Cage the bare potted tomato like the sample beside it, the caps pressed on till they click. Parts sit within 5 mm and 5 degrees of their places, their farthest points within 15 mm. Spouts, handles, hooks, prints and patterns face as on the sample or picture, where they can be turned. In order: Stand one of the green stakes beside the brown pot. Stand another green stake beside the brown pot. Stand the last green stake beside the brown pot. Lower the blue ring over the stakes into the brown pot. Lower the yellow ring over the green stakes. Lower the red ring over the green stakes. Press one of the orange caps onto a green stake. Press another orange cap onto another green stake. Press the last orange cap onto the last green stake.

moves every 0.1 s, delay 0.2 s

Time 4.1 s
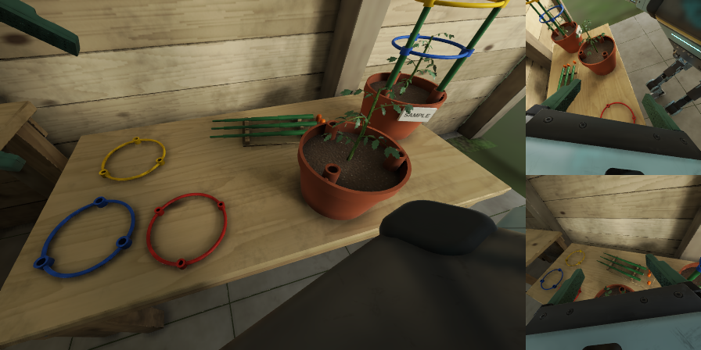C550 R563501348438543566572498569110e630545295 L452525288577561519491541409110e386547230 E470549

hold
R501498491
R503494477
R504490461
R505487449
R508487444
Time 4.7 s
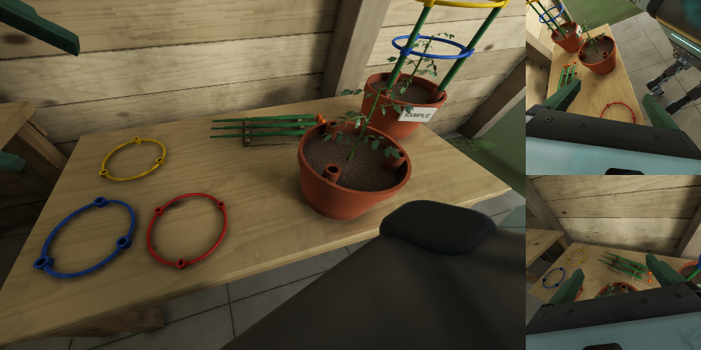C550 R563499341438543566572498569110e630545295 L452525288577561519491540409110e386547230 E470549

R510488442
R513490442
R516492444
R515495452
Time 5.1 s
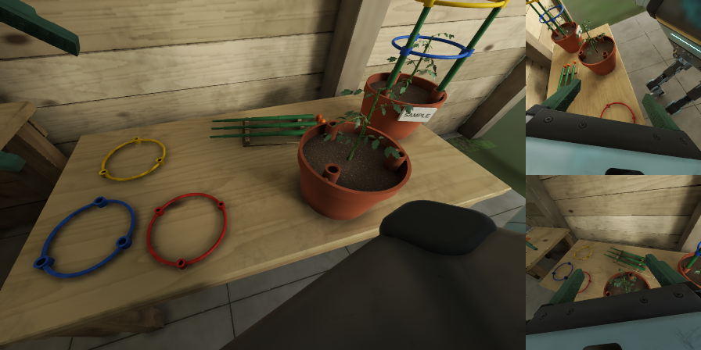C550 R567494317438542566572498569110e632542292 L452525288577561519491540409110e386547230 E470549

R511496463
R506497478
R503499491
hold
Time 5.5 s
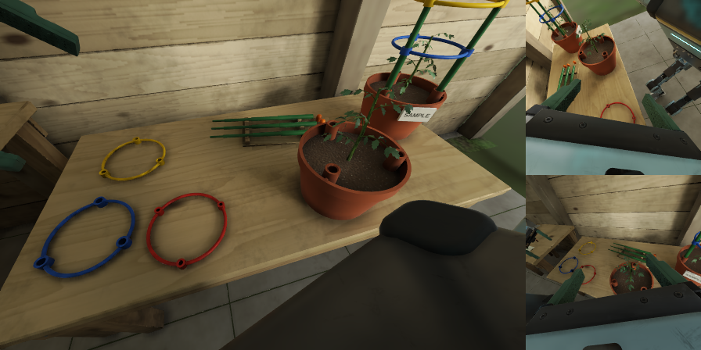C550 R573492298438542566572498569110e634537288 L452525288577561519491541409110e386547230 E470549

hold
hold
B500501497
B501503489
B503505478
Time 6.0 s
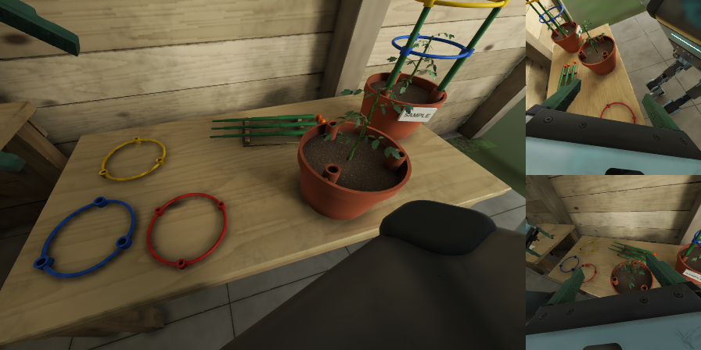C550 R573492297438543566572498569110e635536287 L452525288577561519491540409110e386547230 E470549

B505508467
B506511457
B508514448
B509515441
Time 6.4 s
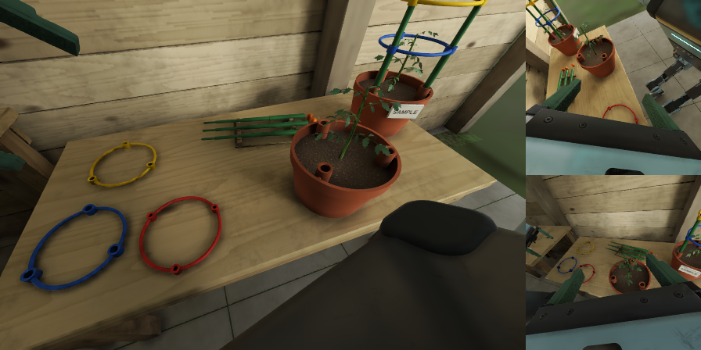C550 R573492297438543566572498569110e635536287 L452525288577561519491541409110e385547230 E470549

B510517434
B510518428
B511519424
B512519422
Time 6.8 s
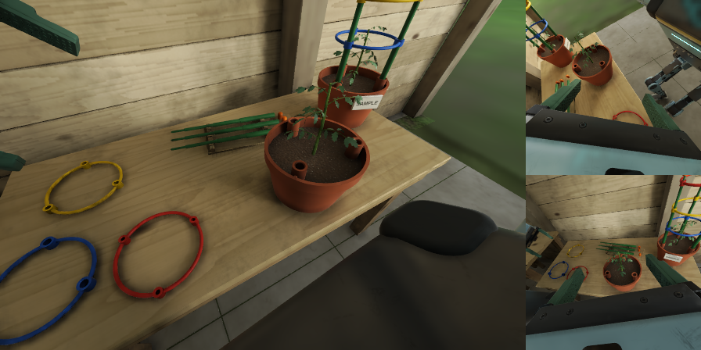C550 R573492297438543566572498569110e635536287 L452525288577561519491540409110e385547230 E470549

B512519421
B511519422
B511519425
B511518429
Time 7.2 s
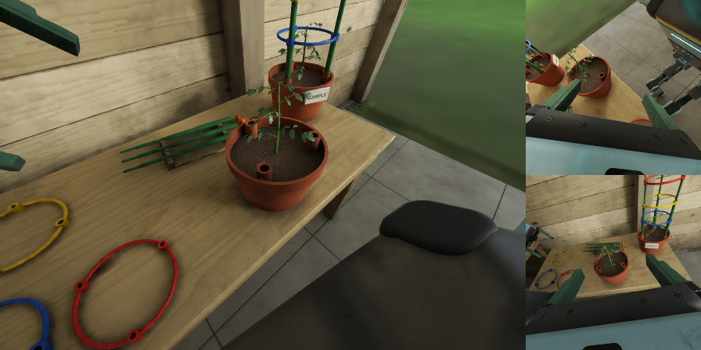C550 R573492297438543566572498569110e635536287 L452525288577561519491540409110e386547230 E470549

B510516434
B508514441
B507513449
B506511458
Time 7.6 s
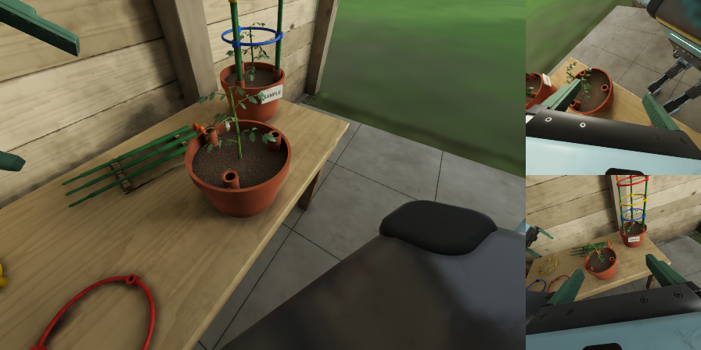C550 R573492297438543566572498569110e635536287 L452525288577561519491540409110e386547230 E470549

B504508469
B503505480
B501502490
hold
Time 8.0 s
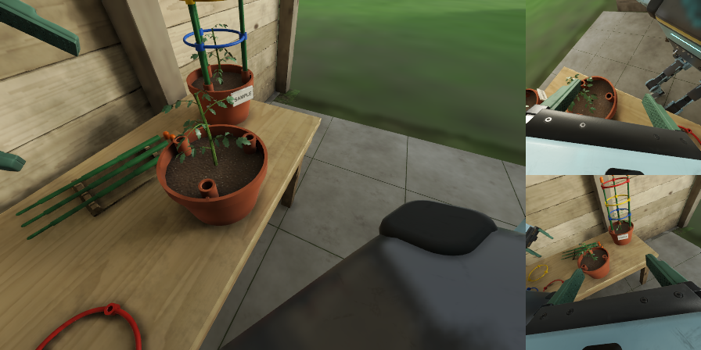C550 R573492297438543566572498569110e635536287 L452525288577561519491540409110e386547230 E470549

hold
hold
hold
E504497
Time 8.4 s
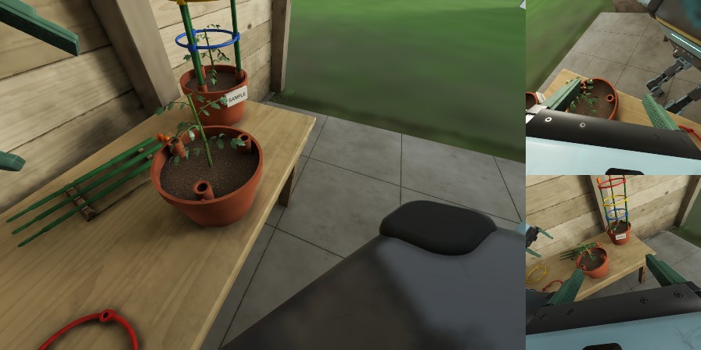C550 R573492297438543566572498569110e635536287 L452525288577561519491541409110e385547230 E470549

E524485
E555465
E587445
E606432
E608431
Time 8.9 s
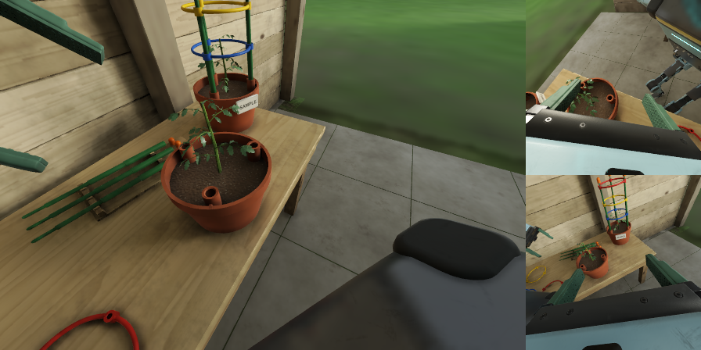C547 R579493290444543571578498563110e639537275 L457526292579561512483541410110e386548239 E475546

E590442
E557463
hold
hold
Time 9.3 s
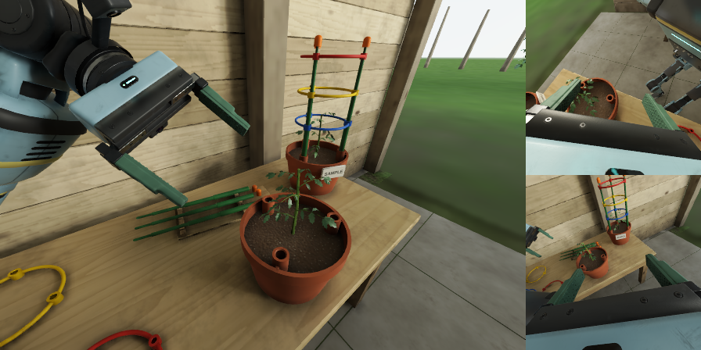C530 R598499249480543588597498523110e645544209 L489532302576561477446540426110e402555286 E500530

hold
hold
hold
hold
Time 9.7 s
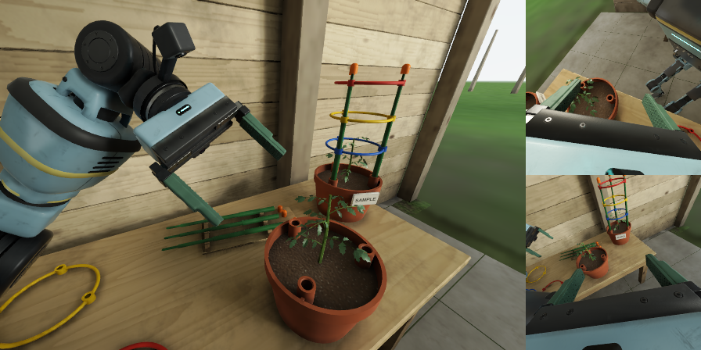C527 R599501239488543590599498514110e643545194 L496534303574561470439541432110e408556295 E506526

L496511511500495501460
L491524524499490503460
L487536535498485504460
L486542542498482505460
L485545544498481505461
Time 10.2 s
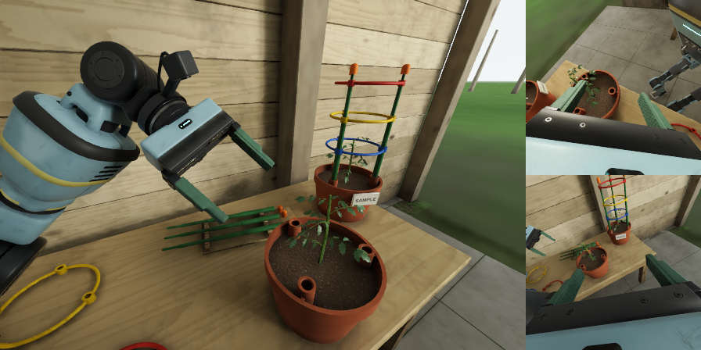C527 R599501239488543590599498514110e643545194 L493540310575562477445538426086e405558294 E506526

L484546544498480505500
L484547543499480506500
L484547543499480506500
L484547543499480505500
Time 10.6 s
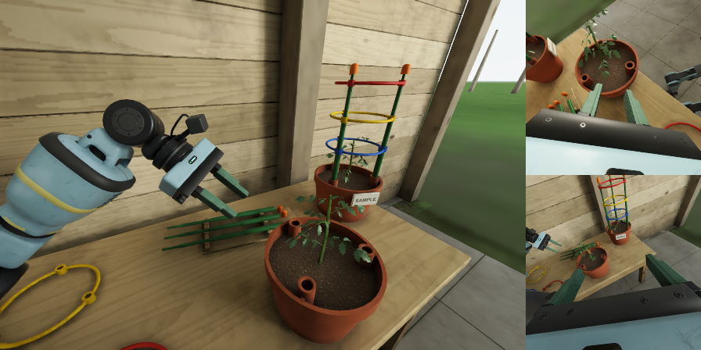C527 R599501239488543590599498514110e643545194 L486560329574568497467532411040e398566290 E506526

L482547543500479505500
L480546542501479505500e494509494
L479545542501479505500
L478545542501479504500
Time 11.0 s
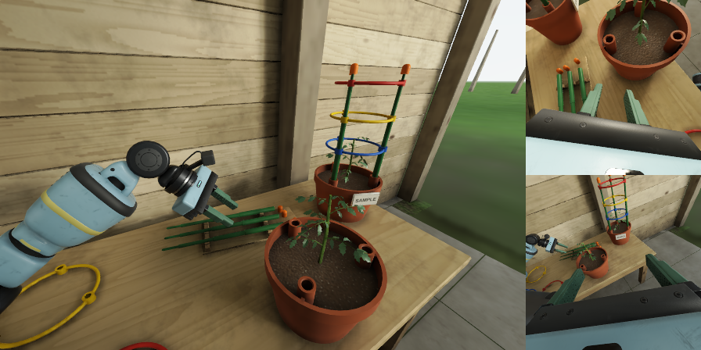C527 R599501239488543590599498514110e643545194 L479581348566573517493529405040e395572287 E506526

L479546540501480504500
L482545536501483504500
L486541530501487503500
L491532521501492501500
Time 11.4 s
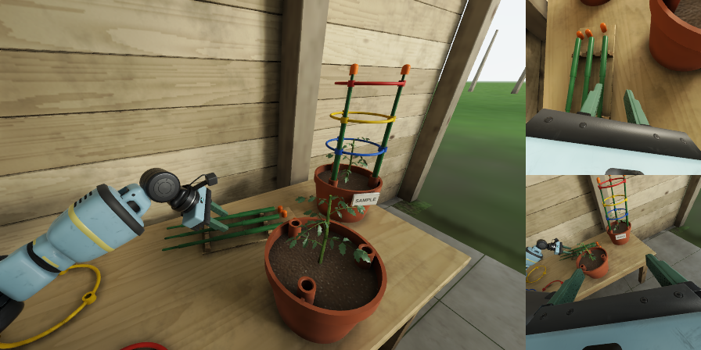C527 R599501239488543590599498514110e643545195 L469601366553577536519530407040e395577286 E506526

L496523513500496500500e505505501
L499512507
L500506503
hold
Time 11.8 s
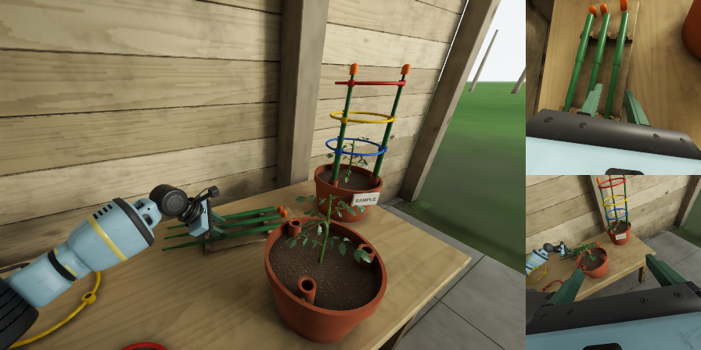C527 R599501239488543590599498514110e643545194 L465614374547578541528531409040e399581286 E506526

hold
hold
hold
L500510503
L500520505501499501500
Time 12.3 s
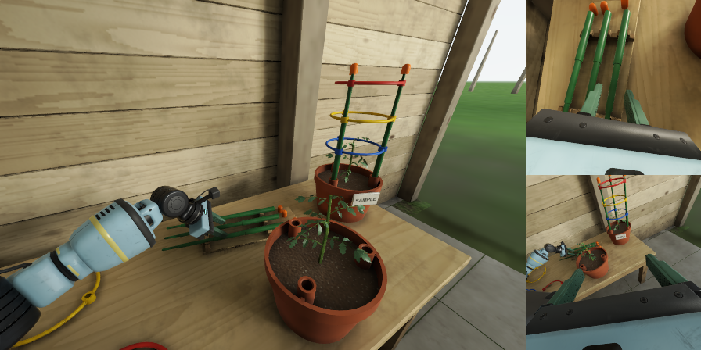C527 R599501239488543590599498514110e643545194 L465615374548578541528531409040e399581286 E506526

L500524506
L499521507
L499518506
L500514504
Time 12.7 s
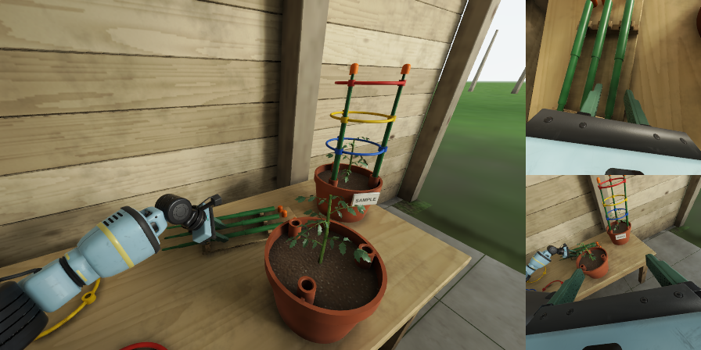C527 R599501239488543590599498514110e643545194 L465623376546578542529532410040e401584286 E506526

L500509503
L500505502
hold
hold
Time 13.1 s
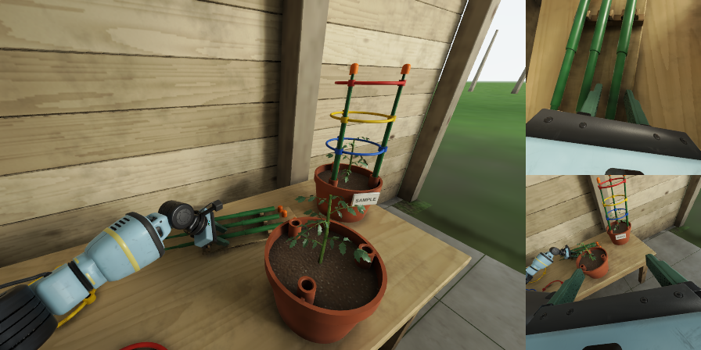C527 R599501239488543590599498514110e643545194 L465628378546578542529532410040e404586286 E506526

L500500500500500500460
hold
hold
hold
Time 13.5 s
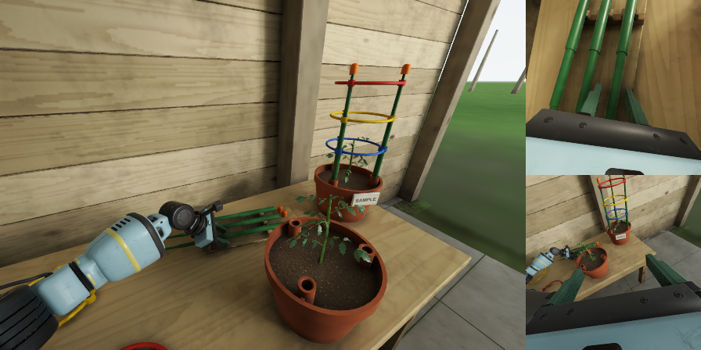C527 R599501239488543590599498514110e643545194 L465628378546578542529532410033e404586286 E506526

hold
hold
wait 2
L500488500
L500476501501501501500
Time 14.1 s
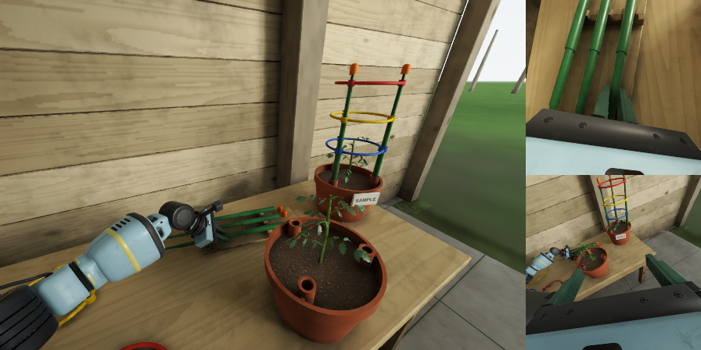C527 R599501239488543590599498514110e643545194 L465628378547578542529532410015e404587286 E506526

L501463502503503505500
L503457501504506509500e500475510
L506451502507510514500e503468512
L508451503510514519500
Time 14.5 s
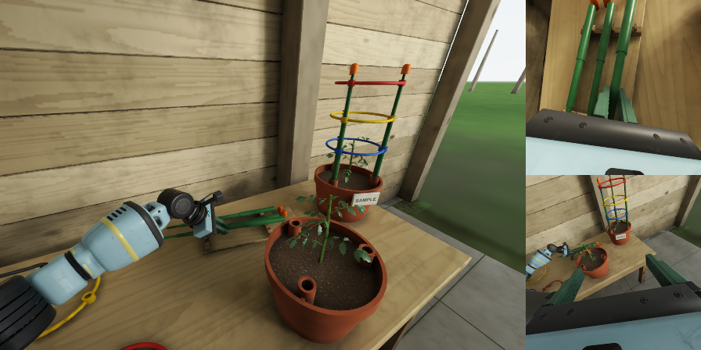C527 R599501239488543590599498514110e643545194 L466617378544579543524536410015e404583288 E506526

L510453503511515521500
L510457503512515521500
L510459503512515521500
L511459503511515521500
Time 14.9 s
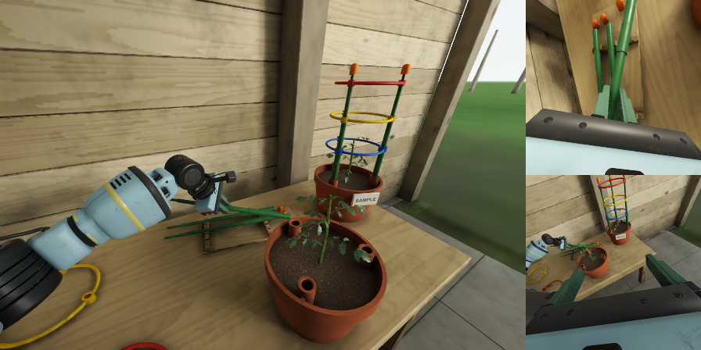C527 R599501239488543590599498514110e643545194 L469596379529583547494551414015e407569293 E506526

L512457502512515521500e515468507
L513456501512515521500e514467505
L514452499512515521500
L516449497512514521500
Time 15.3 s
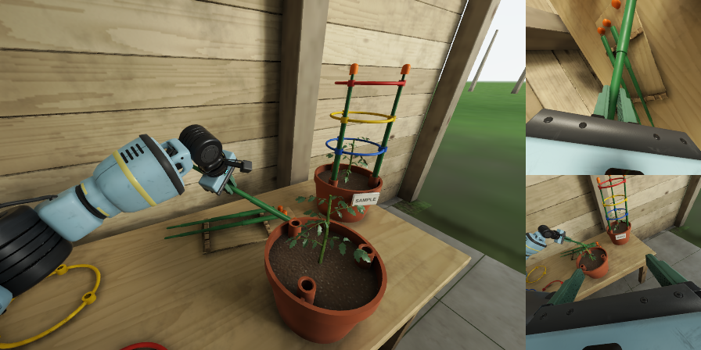C527 R599501239488543590599498514110e643545194 L474578380514581557457557430015e413557297 E506526

L519445494512514520500
L521444492511513518500e517465498
L524446488510513517500
L528449484509513517500
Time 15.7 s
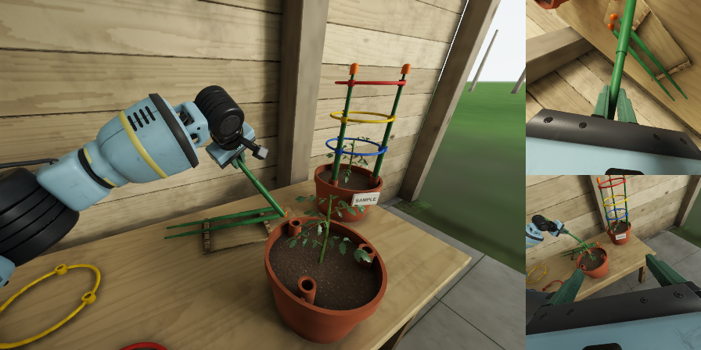C527 R599501239488543590599498514110e643545194 L481555378503573568427549452015e421543298 E506526

L534456479508514517500
L540463475507515517500
L545473472506515517500e528475492
L547481470505515517500
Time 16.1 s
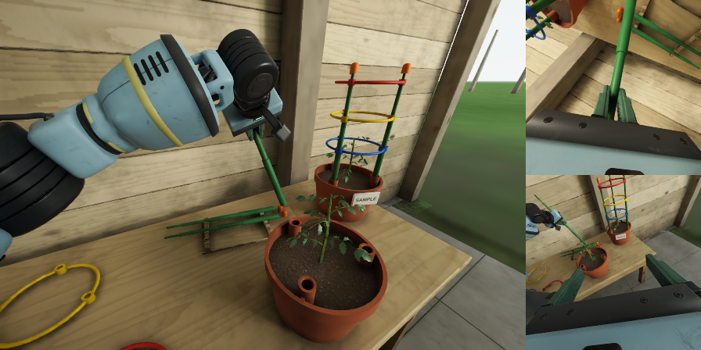C527 R599500239488543590599498514110e643545194 L495533371500564577409532474015e430529296 E506526

L544489472505514516500
L537498477504512514500
L525505485502509509500
L514509491501505505500
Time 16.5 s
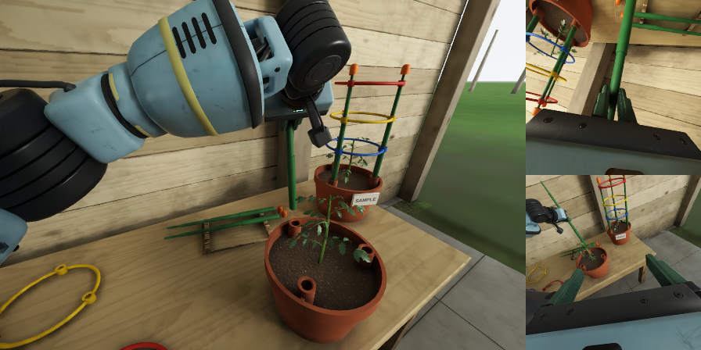C527 R599501239488543590599498514110e643545195 L514527359502558581400508496015e442521293 E506526

L506509496501503502500
L503505498
L501502500500500501500
L500500500
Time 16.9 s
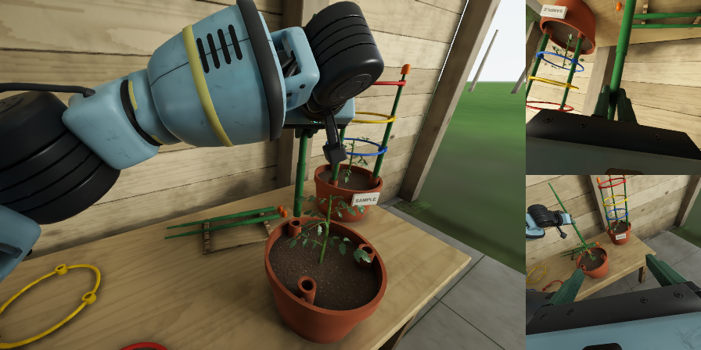C527 R599501239488543590599498514110e643545194 L520530355504557582400501504015e447521292 E506526

hold
hold
L499503499
L499505498
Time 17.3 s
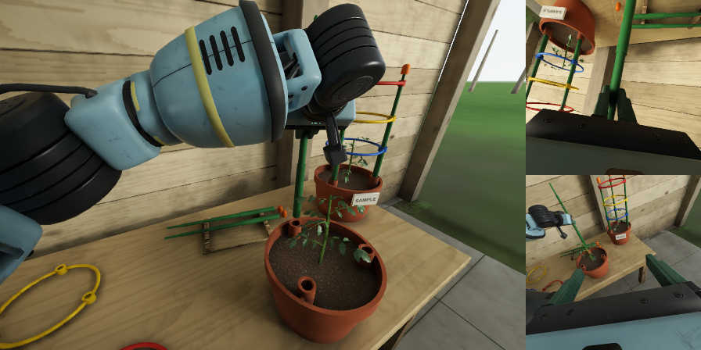C527 R599501239488543590599498514110e643545194 L520530355503557582400500504015e447521292 E506526

L499505498
L499505499499500500500
L499508499
L500511500e497502501
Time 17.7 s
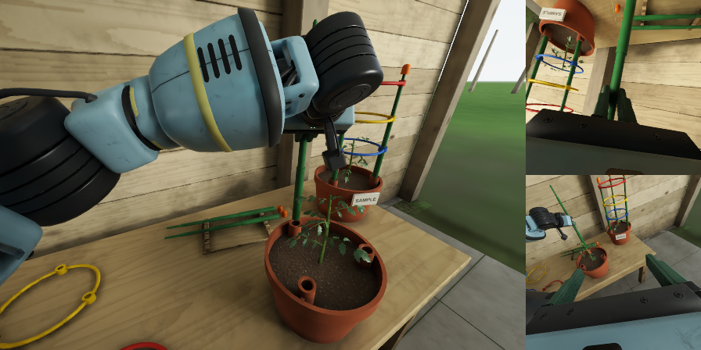C527 R599501239488543590599498514110e643545194 L520532354503557582400500504015e446522293 E506526

L500515500
L500518500
L500523500
L500528501
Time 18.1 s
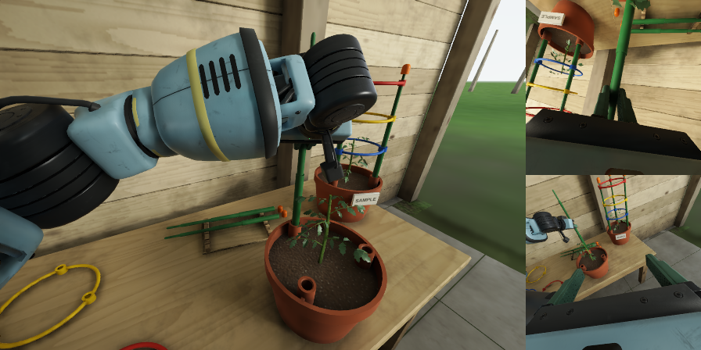C527 R599501239488543590599498514110e643545194 L520537354503557582400501504015e445523294 E506526

L500529502
L500526502497500501500
L500521502
L500518502497500500500
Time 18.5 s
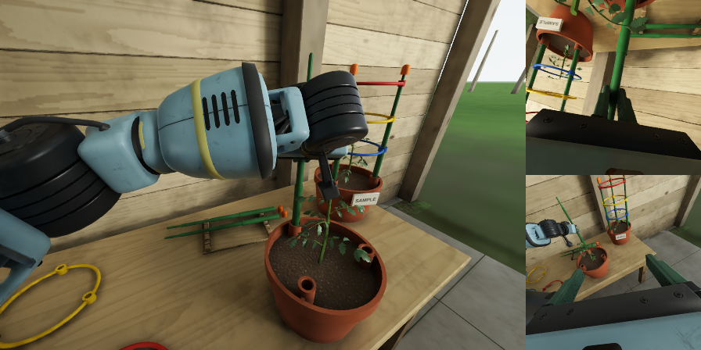C527 R599501239488543590599498514110e643545195 L520545354503556583400501504015e444528295 E506526

L500516502496500500500
L500517501
L501517501496500501500
L501517502
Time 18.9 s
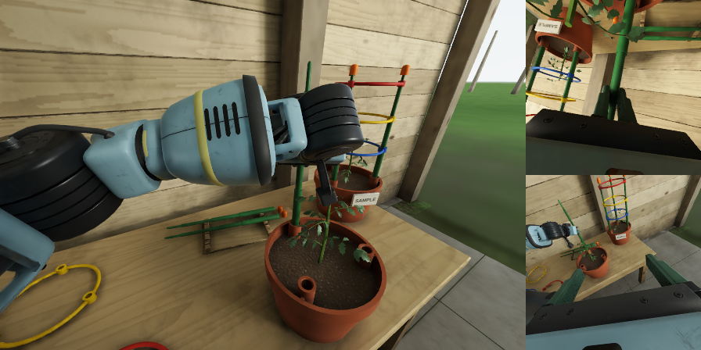C527 R599501239488542590599498514110e643545195 L520547355503556583400501504015e443530296 E506526

hold
hold
L501512503497500501500e501501500
L501508503498500500500e501500500
L501504503499500500500e501500500
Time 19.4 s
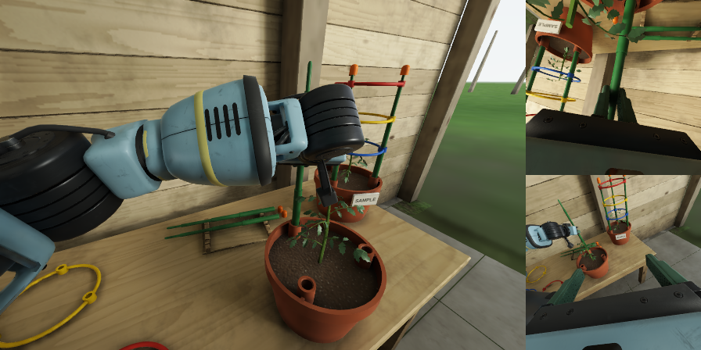C527 R599501239488542590599498514110e643545195 L520547355503556583400501503015e444530296 E506526

L500501502e500500500
L500500501500500500500e500500500
L500498501e500497499
Le500497499
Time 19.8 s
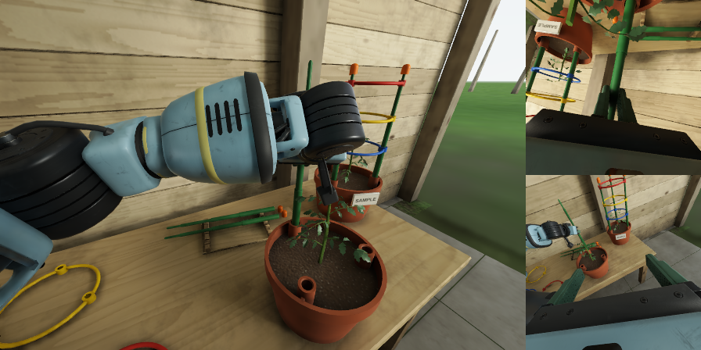C527 R599501239488543590599498514110e643545194 L520546355503557582400501503015e444529295 E506526

L500498500501500500500
hold
L500498500
L500498500501500500525
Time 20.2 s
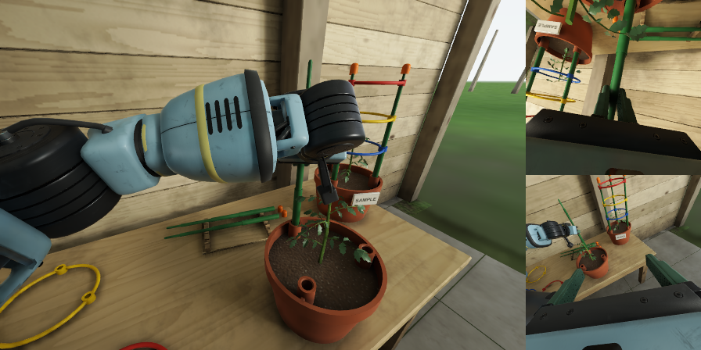C527 R599501239488543590599498514110e643545194 L520546355503557582400500503015e444528295 E506526

hold
L500498500
hold
L500500499
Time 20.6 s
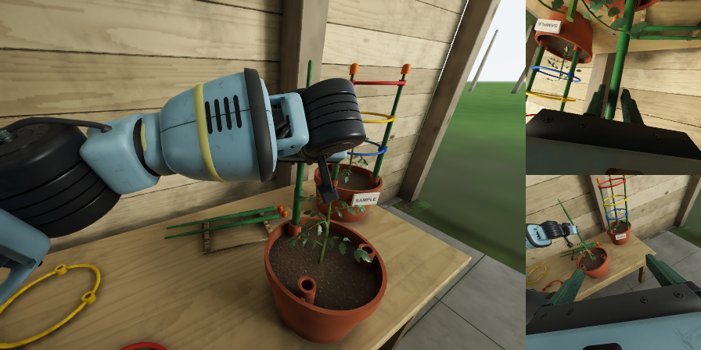C527 R599501239488543590599498514110e643545194 L520546355503556582400501503036e444528295 E506526

L498495491499499499500
L496491481498498497500
L490492474496495492500
L483497472493491487500
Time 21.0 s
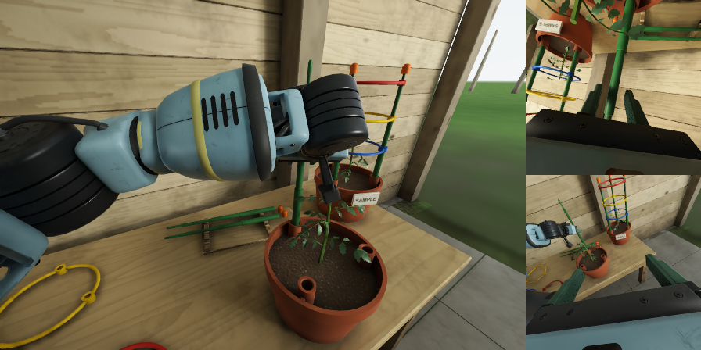C527 R599501239488543590599498514110e643545194 L519544352503557582400502503040e443527295 E506526

L478505477490487482500
L476513484489485479500e476515505
L475520492488484478500e473520505
L474525499488484478500e471524505
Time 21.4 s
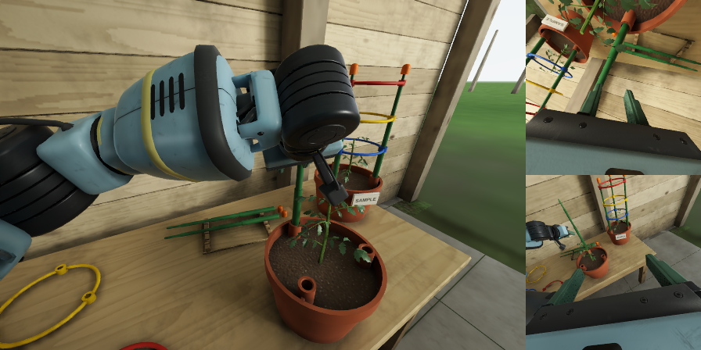C527 R599501239488543590599498514110e643545194 L512544341505565576404523487040e436528296 E506526

L473532508488485479500
L472537518488485479500
L473542526489486480500
L475543532491486482500
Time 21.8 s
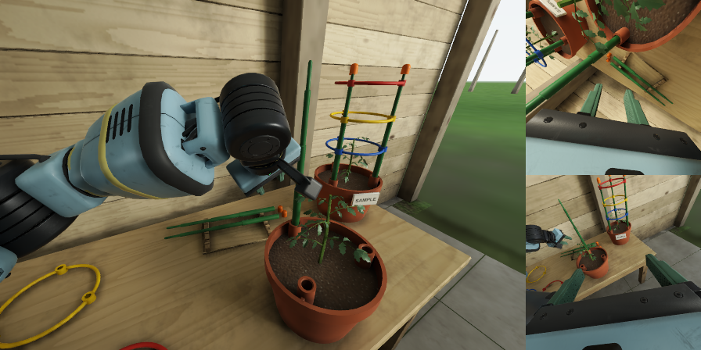C527 R599501239488543590599498514110e643545194 L500556343512574566422548460040e424539298 E506526

L475543534492487483500e475532494
L475543535492487483500
L474541535492486482500
L473541534492486481500
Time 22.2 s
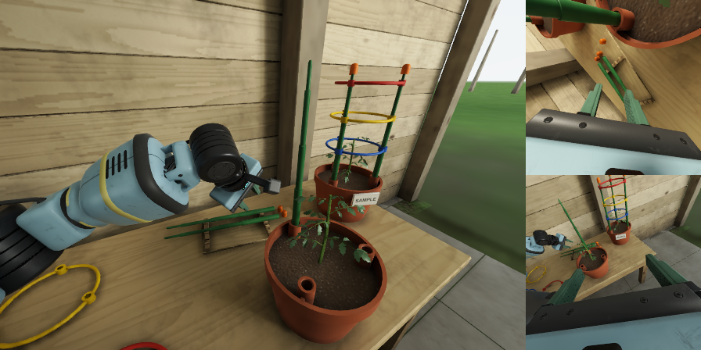C527 R599501239488543590599498514110e643545194 L489575356520579558448559439040e412555296 E506526

L472538530491485480500
L471535526491483480500e486523490
L472532523491483480500e486520489
L473531521491483479500
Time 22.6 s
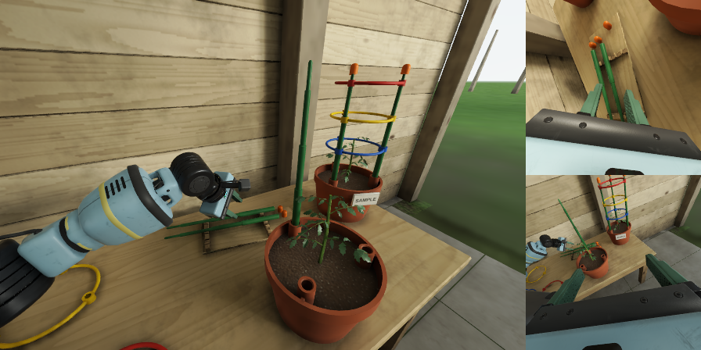C527 R599501239488543590599498514110e643545194 L477592370531579554482560422040e405569292 E506526

L475533520492485481500
L478533520494487484500
L486528516496491490500
L494520511498496495500
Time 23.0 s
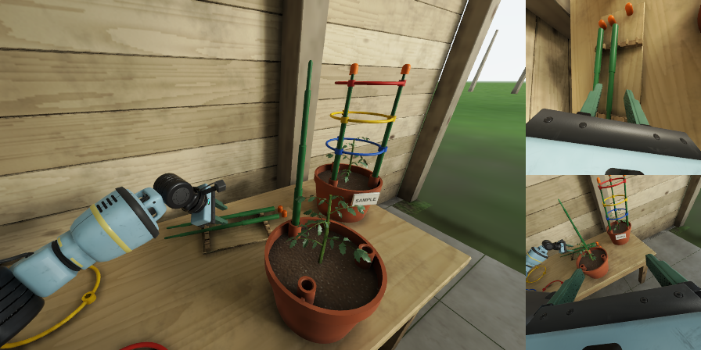C527 R599501239488543590599498514110e643545194 L465607380541575552518550415040e400578288 E506526

L498512506
L499506503
L500502501
L500501500
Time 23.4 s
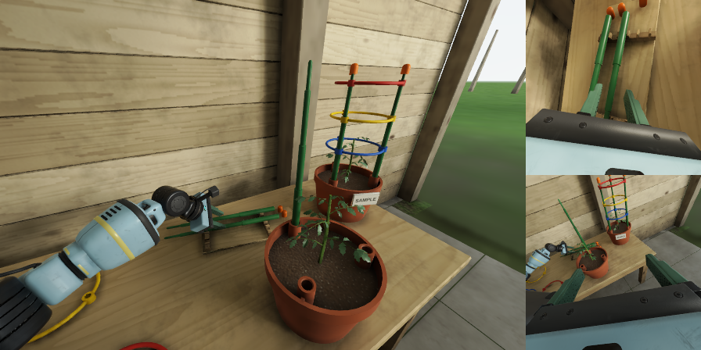C527 R599501239488543590599498514110e643545194 L462614384543573553527546415040e402583287 E506526

hold
hold
L499510505
L499519509500499500500
L499523511
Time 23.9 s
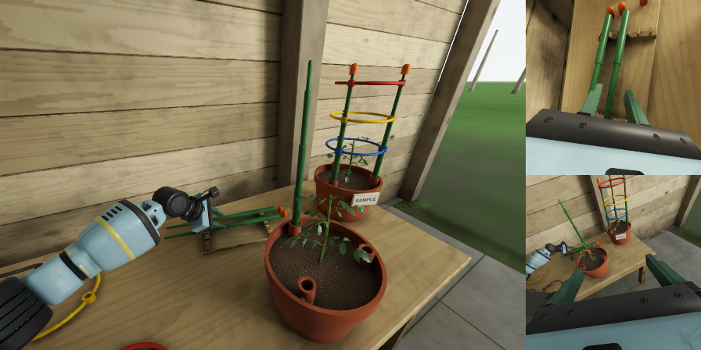C527 R599501239488543590599498514110e643545194 L462615384543573553526546415040e402583287 E506526

L499521511
L499518509
L499514507
L499508504
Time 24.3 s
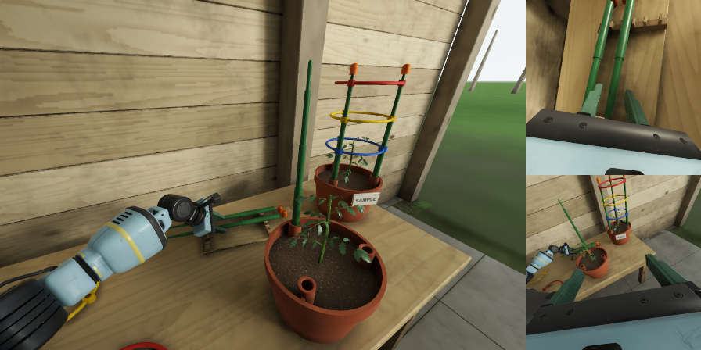C527 R599501239488543590599498514110e643545194 L461624388543573553527546415040e408585288 E506526

L500504502
hold
hold
L500503501500500500460
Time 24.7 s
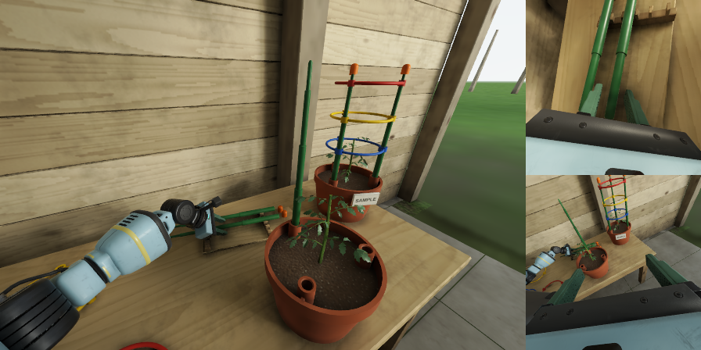C527 R599501239488543590599498514110e643545195 L461627390543573553527546415040e411586289 E506526

hold
L500502501
hold
hold
